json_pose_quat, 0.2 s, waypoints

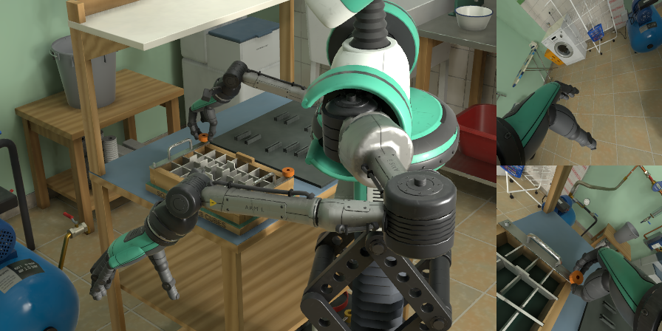R 490 -473 896, 0 1 -100, 93 -38 0, 22, tips 14 28 124, 24 65 125, 7 66 125, -10 40 61, -21 40 56. L 336 449 1069, 0 0 -100, -100 0 0, 96, tips 15 12 123, 21 -106 124, 4 -106 125, -13 -107 122, -28 -104 102. Base. Camera -84 1411 1833, 21 -86 -47, -98 -22 -3
{"right": {"position": [0.490, -0.473, 0.896], "rotation": [0.004, -0.830, -0.557, -0.002], "gripper": 0.022, "thumb": [0.014, 0.028, 0.124], "index": [0.024, 0.065, 0.125], "middle": [0.007, 0.066, 0.125], "ring": [-0.010, 0.040, 0.061], "little": [-0.021, 0.040, 0.056]}, "left": {"position": [0.336, 0.449, 1.069], "rotation": [0.001, -0.707, 0.707, -0.001], "gripper": 0.096, "thumb": [0.015, 0.012, 0.123], "index": [0.021, -0.106, 0.124], "middle": [0.004, -0.106, 0.125], "ring": [-0.013, -0.107, 0.122], "little": [-0.028, -0.104, 0.102]}, "base": [0.000, 0.000, 0.000]}

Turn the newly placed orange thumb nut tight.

{"right": {"position": [0.491, -0.474, 0.897], "rotation": [0.001, -0.950, -0.313, 0.001], "gripper": 0.008, "thumb": [0.017, 0.040, 0.121], "index": [0.023, 0.060, 0.123], "middle": [0.006, 0.061, 0.123], "ring": [-0.010, 0.040, 0.060], "little": [-0.021, 0.040, 0.054]}, "left": {"position": [0.337, 0.449, 1.068], "rotation": [0.000, -0.707, 0.707, 0.000]}}
